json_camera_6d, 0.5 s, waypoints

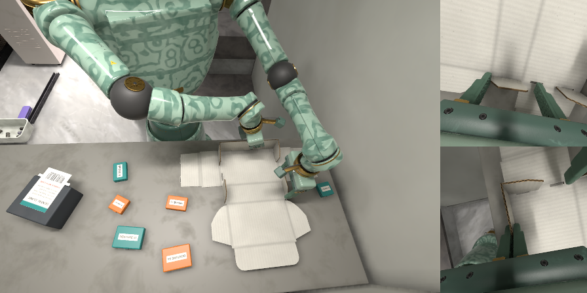R 132 -11 753, 27 45 85, 10 87 -49, 3. L 216 120 691, -17 51 85, -8 -86 50, 78. Base. Camera 685, 8 -49 -87
{"right": {"position": [0.132, -0.011, 0.753], "rotation": [0.957, -0.217, -0.192, 0.100, 0.869, -0.485], "gripper": 0.003}, "left": {"position": [0.216, 0.120, 0.691], "rotation": [-0.983, -0.014, -0.184, -0.081, -0.861, 0.501], "gripper": 0.078}, "base": [0.000, 0.000, 0.000]}

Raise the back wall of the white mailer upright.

{"right": {"position": [0.132, -0.006, 0.759], "rotation": [0.959, -0.213, -0.189, 0.097, 0.868, -0.486], "gripper": 0.000}, "left": {"position": [0.217, 0.084, 0.683], "rotation": [-0.982, -0.018, -0.189, -0.079, -0.867, 0.493], "gripper": 0.069}, "base": [0.000, 0.000, 0.000]}
